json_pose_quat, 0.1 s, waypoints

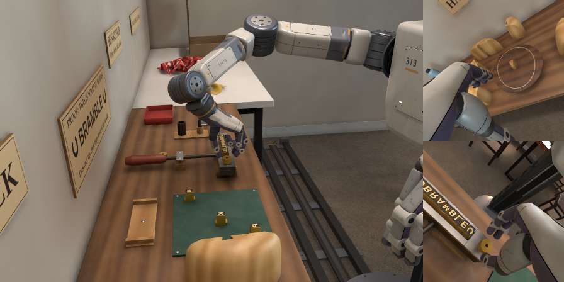R 530 -216 84, 1 1 -100, -100 -1 -1, 31, tips 15 24 124, 24 70 125, 6 70 125, -10 40 63, -22 39 59. L 490 400 271, 0 0 -100, -100 0 0, 96, tips 15 12 123, 21 -106 124, 4 -106 125, -13 -107 122, -28 -104 102. Base. Camera 818 654 539, -25 -87 -42, -96 29 -3
{"right": {"position": [0.530, -0.216, 0.084], "rotation": [0.006, -0.710, 0.704, -0.001], "gripper": 0.031, "thumb": [0.015, 0.024, 0.124], "index": [0.024, 0.070, 0.125], "middle": [0.006, 0.070, 0.125], "ring": [-0.010, 0.040, 0.063], "little": [-0.022, 0.039, 0.059]}, "left": {"position": [0.490, 0.400, 0.271], "rotation": [0.000, -0.707, 0.707, 0.000], "gripper": 0.096, "thumb": [0.015, 0.012, 0.123], "index": [0.021, -0.106, 0.124], "middle": [0.004, -0.106, 0.125], "ring": [-0.013, -0.107, 0.122], "little": [-0.028, -0.104, 0.102]}, "base": [0.000, 0.000, 0.000]}

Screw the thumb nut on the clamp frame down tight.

{"right": {"position": [0.531, -0.215, 0.084], "rotation": [0.001, -0.928, 0.371, -0.001], "gripper": 0.032, "index": [0.024, 0.071, 0.125], "ring": [-0.009, 0.040, 0.066]}}
